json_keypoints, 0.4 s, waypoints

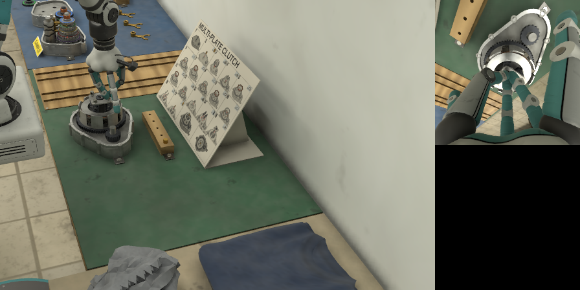R 388 235 949, 0 0 -100, -96 29 0, 0, tips 0 -7 145, 102 -33 138, 8 1 149, -5 5 148, -102 -33 138. Base. Camera 62 -1268 1859, 34 74 -58, 92 -38 6
{"arm": {"points": [387.5, 234.8, 1068.7, 397.1, 232.4, 948.7, 378.0, 238.2, 948.7], "thumb": [0.0, -7.4, 145.2], "index": [101.8, -33.0, 138.3], "middle": [8.2, 1.0, 149.2], "ring": [-4.6, 5.1, 147.9], "little": [-101.7, -33.3, 138.2]}, "base": [0.0, 0.0, 0.000]}

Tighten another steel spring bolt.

{"arm": {"points": [387.0, 235.5, 1063.9, 391.5, 226.5, 943.9, 383.4, 244.8, 943.9], "thumb": [0.0, -3.3, 143.1], "index": [104.8, -34.0, 136.3], "middle": [-0.6, -0.7, 145.9], "ring": [-0.5, 0.1, 144.8], "little": [-104.7, -34.3, 136.2]}, "base": [0.1, 0.1, 0.000]}
